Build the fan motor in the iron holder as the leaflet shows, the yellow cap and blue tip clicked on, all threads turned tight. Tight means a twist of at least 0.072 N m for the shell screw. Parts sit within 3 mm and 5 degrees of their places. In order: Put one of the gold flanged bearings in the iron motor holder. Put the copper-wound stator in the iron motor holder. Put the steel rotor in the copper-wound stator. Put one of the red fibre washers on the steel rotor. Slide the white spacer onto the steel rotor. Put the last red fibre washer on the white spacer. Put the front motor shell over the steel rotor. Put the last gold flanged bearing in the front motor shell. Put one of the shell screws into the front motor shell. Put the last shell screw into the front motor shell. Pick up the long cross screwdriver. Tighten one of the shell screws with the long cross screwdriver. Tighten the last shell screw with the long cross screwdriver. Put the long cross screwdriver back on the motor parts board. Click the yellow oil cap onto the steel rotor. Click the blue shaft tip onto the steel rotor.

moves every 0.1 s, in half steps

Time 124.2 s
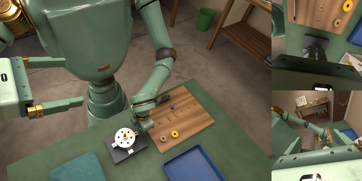C555 R465571310578541546550503413110e369592308 L505676325501600501549500413008e533631390

L470508483
L486506492
Le490504501
hold
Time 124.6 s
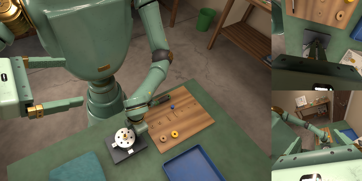C555 R465571310578541546550503413110e369592308 L501677322501600500549500413008e529631388

hold
L500508500503500502500
L503514499506500501500
L503518499
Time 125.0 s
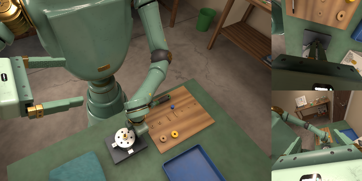C555 R465571310578541546550503413110e369592308 L501679322500600502549502413008e528631388

L500518500503500499500
L499516502
L502514501
L502514501
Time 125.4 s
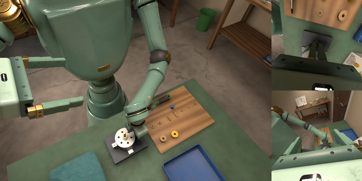C555 R465571310578541546550503413110e369592308 L501682322500600504549503413008e527631388

L499512502
L499506502
hold
hold
L500500500
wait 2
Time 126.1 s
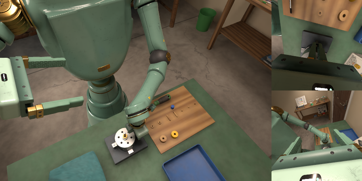C555 R465571310578541546550503413110e369592308 L501684322500600504549503413008e527631388

hold
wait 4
L500500500500500500510
L500500500500500500506
hold
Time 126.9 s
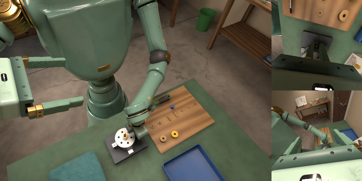C555 R465571310578541546550503413110e369592308 L501684322500600504549503413014e527631388

hold
hold
L499492502
L499482502
L500468500
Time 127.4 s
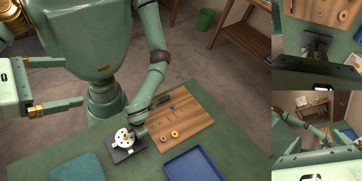C555 R465571310578541546550503413110e369592308 L501682322500600504549503413014e527631388

L501456503500500500504
L507456513499502502500
L515468527497502505509
L525486541496500507500
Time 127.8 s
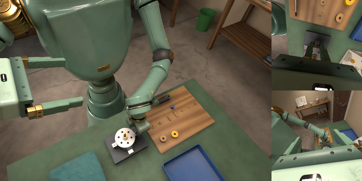C555 R465571310578541546550503413110e369592308 L503674325499600502548502412023e531630389

L532500554497500510508
L541512571496500511500
L550518587493500512509e554528605
L556518597492500514500e553524623
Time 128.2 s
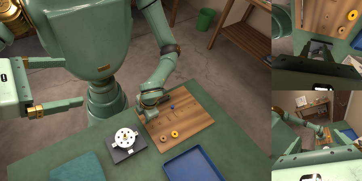C555 R465572309578541547550503413110e369592308 L511676338491600497548502412040e542635406

L558518601491502516506e551514631
L555520595491502516500e543504629
L552520588492502514504e533494621
L544520577494500510500e522488604
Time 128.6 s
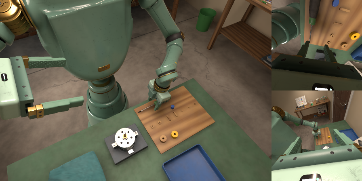C555 R465571310578541546550503413110e369592308 L521679356482598491547501412050e551637433

L538524564496500507500
L528526548497500505500
L519522531
L509514517
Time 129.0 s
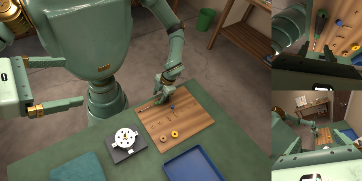C555 R465571310578541546550503413110e369592308 L529684369477597488547500412050e553634447

hold
hold
L499502502
L499510502
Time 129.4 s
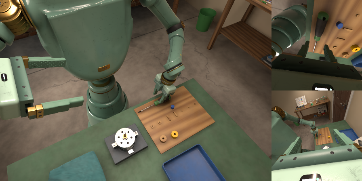C555 R465571310578541546550503413110e369592308 L529685370477597488547500412050e553634448

L499522502
L500538500
L502550501500498500500
L499546502e475516504
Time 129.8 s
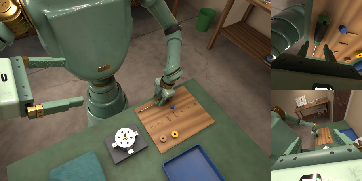C555 R465571310578541546550503413110e369592308 L530694370477597488548501412050e550636448

L499534502e479514504
L500524500
L502516501
hold
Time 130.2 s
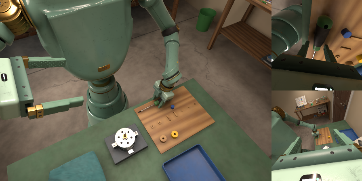C555 R465571310578541546550503413110e369592308 L530699370477597488548500412050e547638448

hold
hold
L500500500500500500460
L500500500500500500460
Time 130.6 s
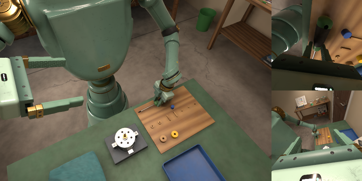C555 R465571310578541546550503413110e369592308 L530699370477597488548500412027e547638449

L500500500500500500471
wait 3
L499488502
L500472500
L499452497498502499500
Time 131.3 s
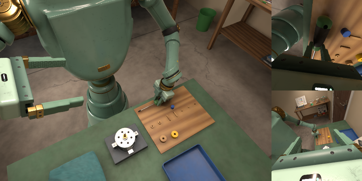C555 R465572310578541546550503413110e369592308 L530697370477597488548500412026e548638449

L500440496496506495500
L499442490492514486500
L495450484489524478500
L494460478485532469500
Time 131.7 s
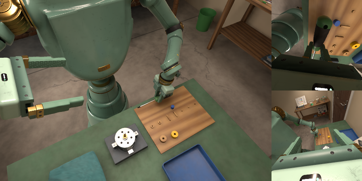C555 R465571310578541546550503413110e369592308 L529685368485598485539491408026e552635447

R500500500 L494464474482536463500e491508483
R508506502506502506500 L494466469478540461500e487512486
R518516505511504513500 L494464469478542458500
R536532506519510527500 L494464469478542458500
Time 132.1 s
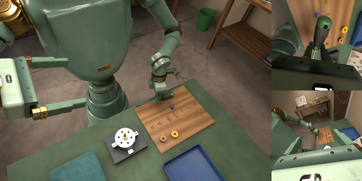C555 R466573310578542547549507413110e371592308 L528678363505596474511473404026e550637444

R551546508531514540500 L492462468478542458500
R564558513537520553500 L491462467479542459500
R573566517538526560500 L488462468478540461500
R576572524535532565500 L487462465477540460500
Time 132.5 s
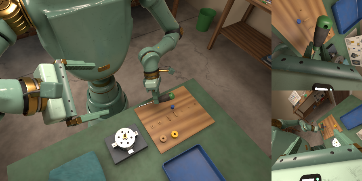C555 R480585312566557550526544414110e383590304 L526670355524585453467462414026e551637441

R573572529531534568493 L484462463478542458500
R567570532524538568500 L483462461478542458500
R563570535518542570467 L479464456477542460500
R558568535510548568500 L476468452478542461500
